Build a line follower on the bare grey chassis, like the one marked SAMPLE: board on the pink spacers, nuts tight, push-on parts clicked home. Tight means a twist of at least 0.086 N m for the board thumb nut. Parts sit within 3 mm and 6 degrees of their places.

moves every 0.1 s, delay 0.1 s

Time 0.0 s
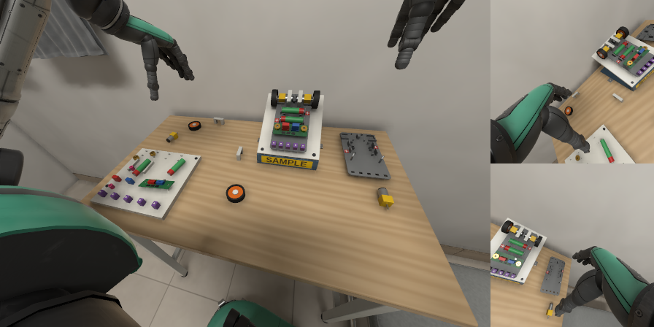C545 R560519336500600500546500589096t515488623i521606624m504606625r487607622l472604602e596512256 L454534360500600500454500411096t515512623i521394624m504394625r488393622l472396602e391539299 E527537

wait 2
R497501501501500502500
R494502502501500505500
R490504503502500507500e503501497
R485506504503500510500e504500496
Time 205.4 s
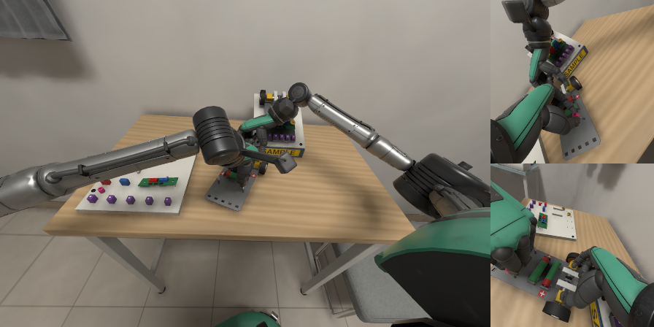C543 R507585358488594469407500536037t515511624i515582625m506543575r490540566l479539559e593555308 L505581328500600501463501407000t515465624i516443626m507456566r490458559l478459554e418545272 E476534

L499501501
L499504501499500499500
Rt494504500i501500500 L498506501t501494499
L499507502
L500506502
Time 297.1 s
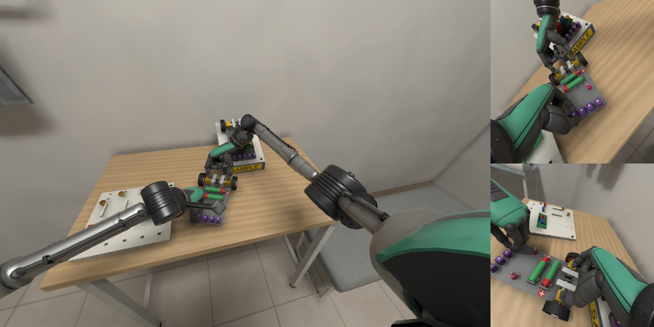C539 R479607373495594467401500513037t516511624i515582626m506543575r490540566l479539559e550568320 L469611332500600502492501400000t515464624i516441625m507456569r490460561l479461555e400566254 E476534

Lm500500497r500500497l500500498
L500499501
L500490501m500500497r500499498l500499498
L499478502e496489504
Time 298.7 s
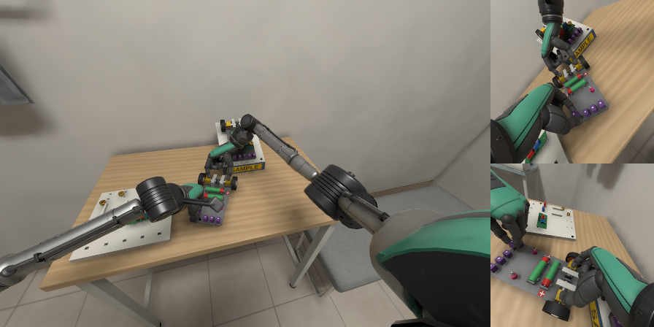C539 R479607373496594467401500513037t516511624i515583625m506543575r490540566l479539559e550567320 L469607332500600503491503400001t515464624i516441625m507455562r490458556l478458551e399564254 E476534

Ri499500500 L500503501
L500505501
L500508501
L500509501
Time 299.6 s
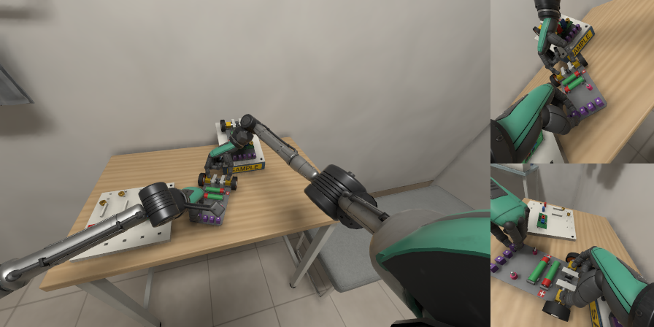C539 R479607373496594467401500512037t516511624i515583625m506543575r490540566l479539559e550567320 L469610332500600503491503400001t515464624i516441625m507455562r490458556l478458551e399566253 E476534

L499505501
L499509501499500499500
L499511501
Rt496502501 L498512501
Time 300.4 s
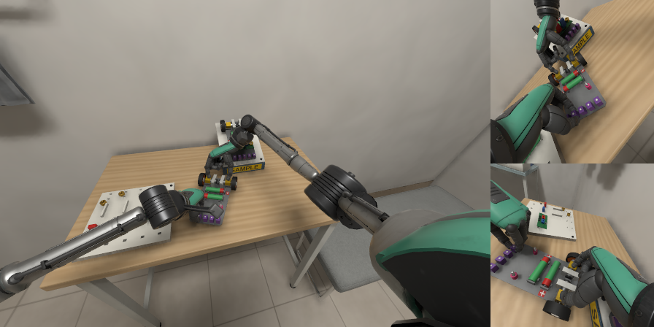C539 R479607374495594467401499513037t515512624i514583625m506543575r490540566l479539559e550568320 L469612333501600504491504400000t515464624i516441625m507455562r490458556l478458551e399567253 E476534

L499500501e499496502
L499498501
Rt496502500i500500501 L500497501
L500498501
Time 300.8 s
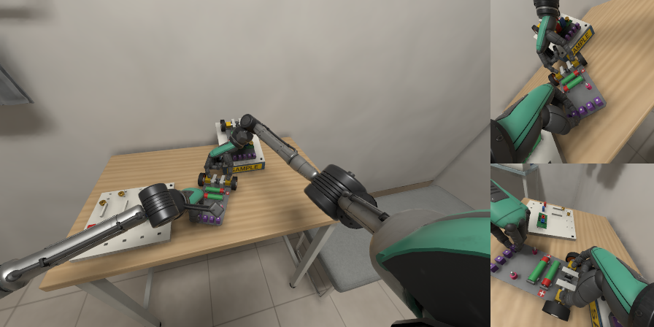C539 R479607373496594467401500513036t517511624i515582625m506543575r490540566l479539559e550567320 L469611332501600503491503400001t515464624i516441625m507455562r490458556l478458551e399566253 E476534

hold
hold
Ri499501500 L500500501
L499501501t502481493i503518493r500499500
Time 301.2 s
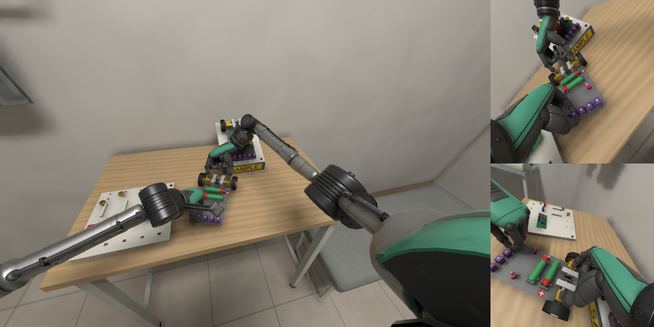C539 R479607373495594467401499513036t517511624i515582626m506543575r490540566l479539559e550568320 L469611332500600503491503400001t515464624i516441625m507455562r490458556l478458551e399566253 E476534

Ri500502500 L499501501t501494498i501506498
Rt495501500i500502500 Lt500501500i500499500r500501500
Lt500501500i500499500r500501500
Lt500502500i500499500
Lt500502500i500498500
Lt500507500i499495500m500500502r500500501l500501501
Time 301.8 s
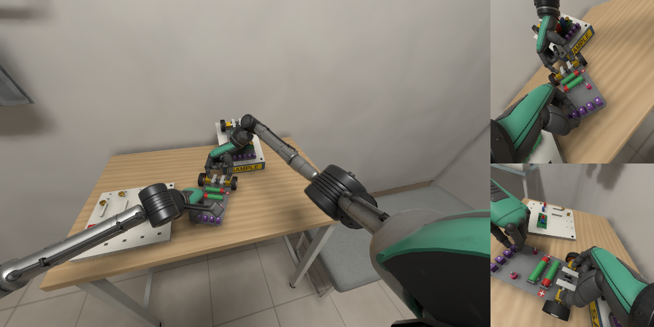C539 R479607373495594467401500513036t516512624i515582625m506543575r490540566l479539559e550568320 L469611332501600503491503400004t515466624i516438625m507455562r490458556l478458551e399566253 E476534

L500501501t500506500i499495500r500501504l500501503
Li500497500m499501507l501503504
Lm499501504r500501507l501502505
L500499502m499501507
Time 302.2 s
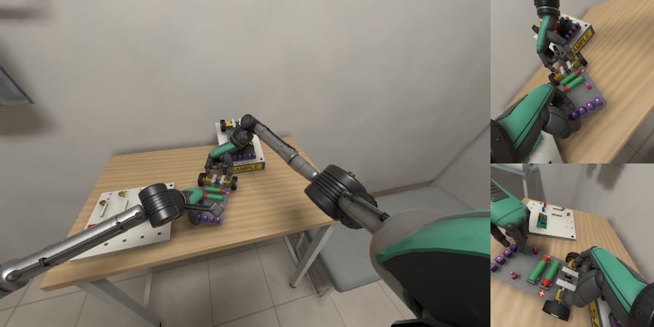C539 R479607373495594467401500513036t516512624i515582625m506543575r490540566l479539559e551568320 L469611332501600503491503400013t515472624i515433625m506456567r490459560l478461554e399566253 E476534

L500487502m500500505r500500504
Rt494500500 L500474502m500500505r500500502l500500502
L500467501r500500502
L500468501m500500502l500500502
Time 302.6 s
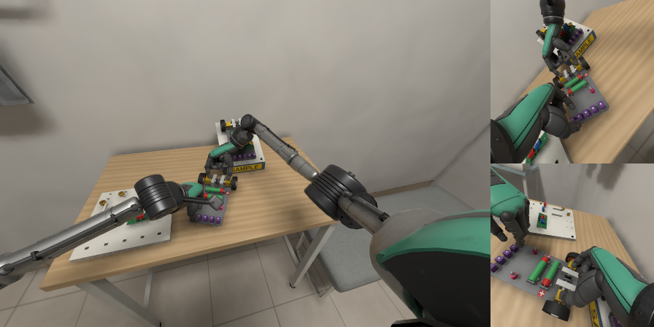C539 R479607373495594467401500513037t516511624i515582625m506543575r490540566l479539559e551568320 L469604332500600503491503400013t515472624i515433625m506457573r490460565l479461557e399564254 E476534

L500480501
L500493502l500500501
hold
hold
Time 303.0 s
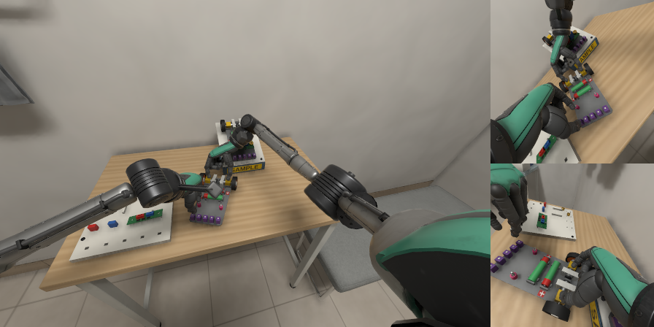C539 R479607373496594467401500513037t516511624i515583625m506543575r490540566l479539559e550567320 L469597332500600503491503400012t515472624i515433625m506457574r490460566l478461559e398561255 E476534

hold
Lt500504501i499495501
Lt500516502i499482502
Lt500530501i499469500
Lt500534498i500468497
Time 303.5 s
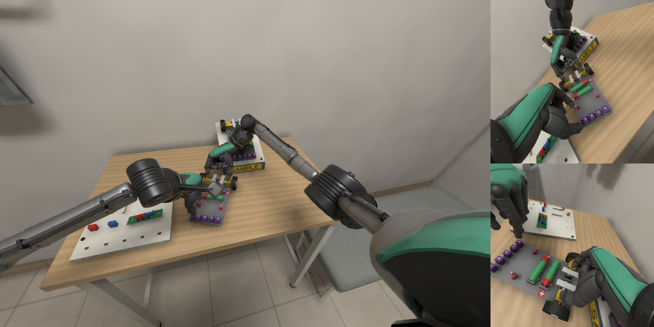C539 R479607373496594467401500513037t516511624i515583625m506543575r490540566l479539559e550568320 L469597332500600503491503400028t515482626i515421627m506457574r490460566l478461559e398561255 E476534

Lt501525497i501479496
Lt500513497
hold
hold
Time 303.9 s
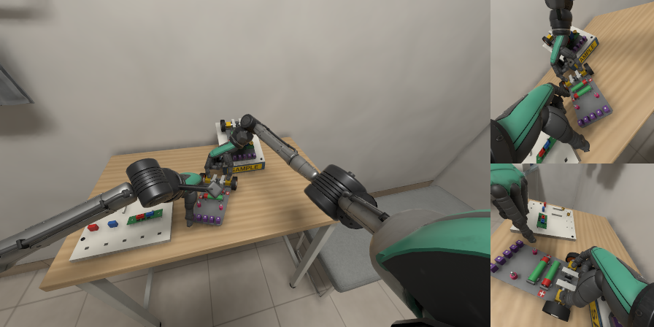C539 R479607373496594467401500513037t516511624i515583625m506543575r490540566l479539559e550568320 L469597332500600503491503400070t515511623i515395624m506457574r490460566l478461559e398561255 E476534

Rt494500499 L490501501498498500500t500498501i500502501
Ri499501499 L481501502497496500500t500494502i500505502m500500499l501500500e492494494
L477501502497495500500t500498501i500502501m500499500
L478500502497495500500t500494501i500505501m500499500
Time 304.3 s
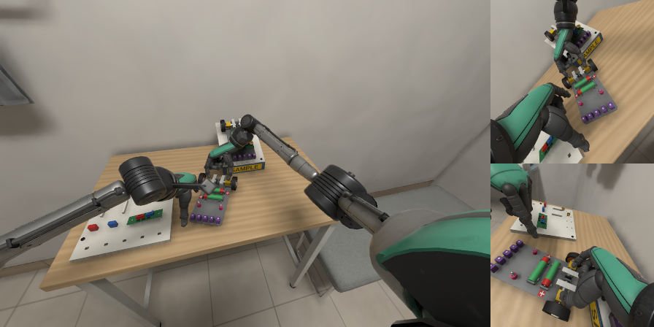C539 R479607373495594467401500513037t516511624i515583625m506543575r490540566l479539559e550568320 L464597332500600500495500400067t515509624i515398625m506457574r490460566l479461559e397560254 E476534

Rt495501500i500501500 L479501502497494500500t500496501i500504501m500500501
L479501503497494500500t500488503i500511503m500501497r500500498l500499498
Ri500501501 L479501502496495500500t500497500i500504500m500501500r499500500l500500501
Rt495502501i500500501 L480501502496495500500l500500501
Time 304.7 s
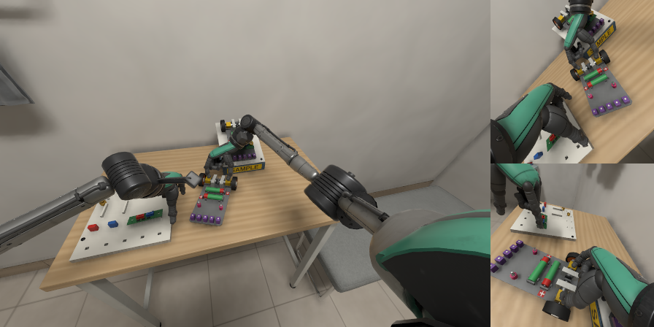C539 R479608373495594467401500513037t516511624i515583625m506543575r490540566l479539559e550568320 L455597333501600496503496400055t515501626i515406627m506457573r490460565l479461558e394559251 E476534

L481500502497494500500r500500501
L482500502497494500500t500500499i500501499
L482501502497495500500t500497500i500503500
L483501502497495499500t500494500i500504500
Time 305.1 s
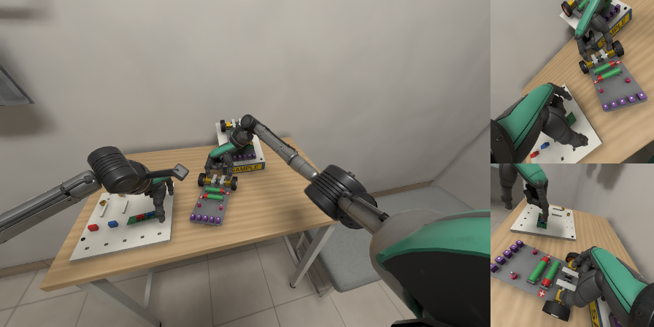C539 R479607373495594467401500513037t516511624i515583626m506543575r490540566l479539559e550568320 L447597333501600492511491401055t515502625i516407626m506457574r490460566l479461559e392558249 E476534

L484501502497495499500t500496500i500505497
L485501502497494499500t500496499i500504496
L485501502496494500500t500496496i500504492
L485501502496495500500t500496493i500504492
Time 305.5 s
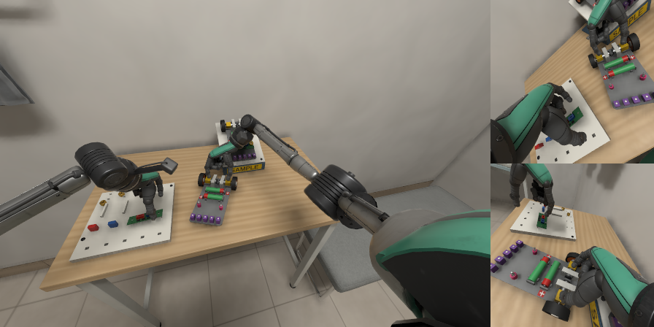C539 R479607373496594467401500513037t516511625i515583626m506543575r490540566l479539559e550568320 L441597333504599488519487403046t515496624i516413622m506457574r490460566l479461559e391557248 E476534

L485501502497495499500t500496493i500504492
L483503502497494499500t500495491i500504492e496495497
L484504502497494499500t500494491i500504493
L485505502497495500500t500495492i500505495
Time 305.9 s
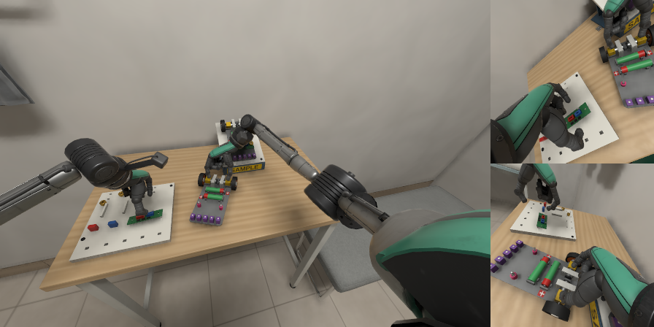C539 R479607373496594467401500513037t516511625i515583626m506543575r490540566l479539559e550568320 L434598333506598483526482405037t516490615i516419611m506457574r490460566l479461559e390556247 E476534

Ri501500500 L487508502497496500500t500495494
Rt496502500 L488511502497496500500t499498500
L490518501t500492499i501508498m500500498r500500498l500500498
L492524501t501499499i500500499m500499500r500501500l501500500
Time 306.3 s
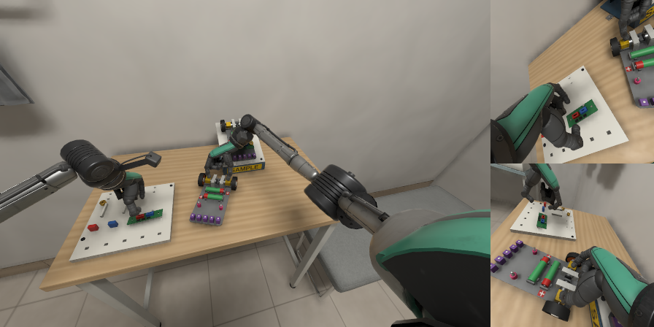C539 R479607373496594467401500513037t516511625i515583626m506543575r490540566l479539559e550567320 L429601333507598480531479407029t515484608i516423608m506457574r490460566l479461559e390556246 E476534

Ri500499500 L496518501i500498500r500500501l500500501
L498507501m500500501r500500501l500500501
Ri499499500 L500501501
Rt495501499
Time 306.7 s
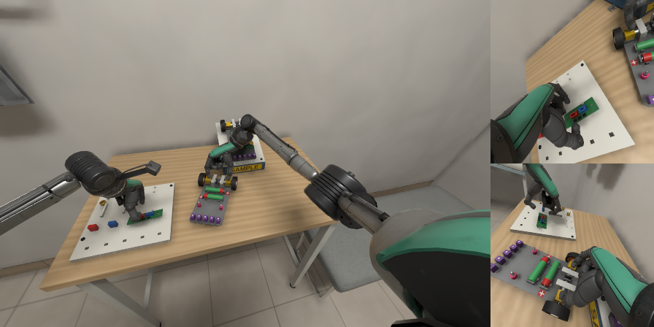C539 R479607373496594467401500513037t516511625i516583625m506543575r490540566l479539559e550567320 L427607333507598480532478408029t516483607i516423607m506456574r490460566l479461560e390558245 E476534

hold
hold
L500508502501500500500
L500516502502499500500
L500519501
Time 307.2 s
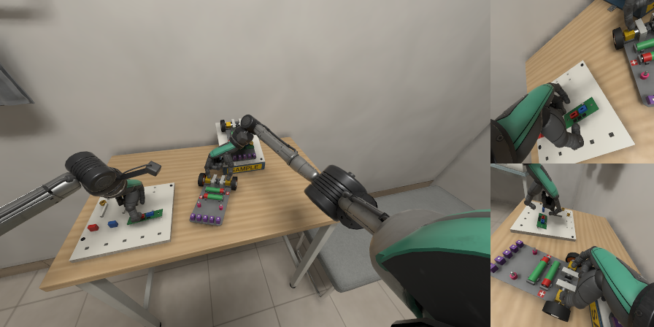C539 R479607373495594467401499513037t516511624i515582625m506543575r490540566l479539559e551568320 L427608333507598481532479408029t516483607i516423607m506457574r490460566l479461560e390559245 E476534

L500516501501500501500
Rt496503501 L500515501
L500513502
L500508502
